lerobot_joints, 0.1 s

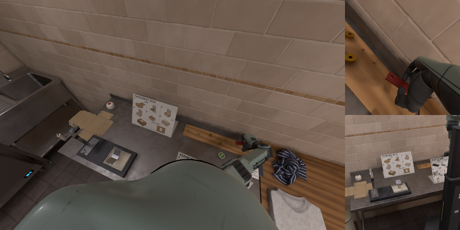R joints 39 38 36 40 -50 -75, 683 -347 61, 11 -8 -99, 96 25 9, 11, tips 22 34 129, 24 75 131, 8 54 76, -13 52 68. Torso joints 839. Base. Head 24 53. Camera 98 30 961, 55 24 -80, 41 -91 0
{"j1.pos": 39.2, "j2.pos": 38.1, "j3.pos": 36.3, "j4.pos": 39.9, "j5.pos": -49.8, "j6.pos": -75.4, "grip.pos": 10, "thumb_x.pos": 22.3, "thumb_y.pos": 34.1, "thumb_z.pos": 129.4, "index_x.pos": 24.1, "index_y.pos": 75.5, "index_z.pos": 130.9, "middle_x.pos": 8.1, "middle_y.pos": 53.7, "middle_z.pos": 76.1, "ring_x.pos": -13.4, "ring_y.pos": 51.5, "ring_z.pos": 67.6, "t1.pos": 839.3, "forward.pos": 0.0, "left.pos": 0.0, "turn_left.pos": 0.0, "pan.pos": 24.0, "tilt.pos": 53.0}

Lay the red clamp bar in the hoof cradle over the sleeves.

{"j1.pos": 38.6, "j2.pos": 36.1, "j3.pos": 41.9, "j4.pos": 37.9, "j5.pos": -53.9, "j6.pos": -72.6, "grip.pos": 0, "thumb_x.pos": 23.4, "thumb_y.pos": 48.6, "thumb_z.pos": 122.8, "index_x.pos": 25.8, "index_y.pos": 60.5, "index_z.pos": 123.5, "middle_x.pos": 8.1, "middle_y.pos": 53.8, "middle_z.pos": 76.0, "ring_x.pos": -13.3, "ring_y.pos": 50.7, "ring_z.pos": 68.0, "t1.pos": 839.3, "forward.pos": 0.1, "left.pos": 0.0, "turn_left.pos": 0.0, "pan.pos": 23.9, "tilt.pos": 53.0}
